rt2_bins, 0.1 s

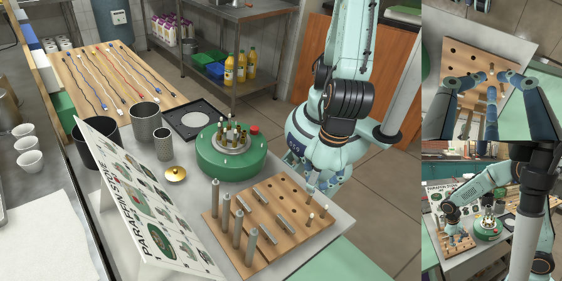R 314 245 99, 0 -1 -100, 22 97 -1, 22, tips 0 -19 147, 16 9 146, -16 10 146. Base. Camera 789 478 627, -43 -64 -64, -83 56 0

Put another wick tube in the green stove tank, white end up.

0 128 128 128 128 128 128 216 128 128 128 128 128 128 128 128 128 128 128 128
